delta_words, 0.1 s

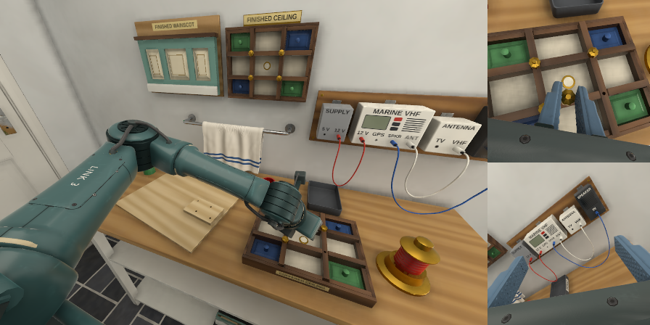R 520 92 51, 31 7 95, 86 40 -31, 110. L 155 381 328, 43 79 44, 72 0 -69, 18. Base. Head 21 30. Camera 500, 0 50 87, 100 0 0

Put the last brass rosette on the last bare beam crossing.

R right 0 L right 52 down 11 near 22 ccw 2 close 18 B500500500
